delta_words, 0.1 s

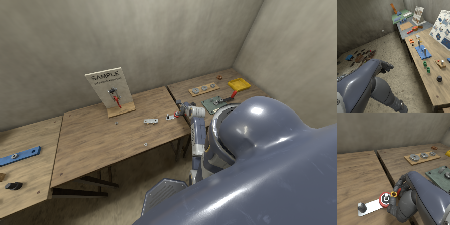R 78 629 486, -44 88 17, 36 0 93, 5, tips 18 32 106, 18 59 108, 6 45 65, -10 42 57, -22 41 52. L -569 293 -109, -21 97 15, 82 9 57, 96, tips 15 12 123, 21 -106 124, 4 -106 125, -13 -107 122, -28 -104 102. Base. Head -36 53. Camera 1507, 0 80 61, 100 0 0

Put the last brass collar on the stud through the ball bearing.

R left 13 down 3 away 4 close 5t500502499i501495497m500500500r500499500l500500500 L right 0 tipaway 0 B500500500
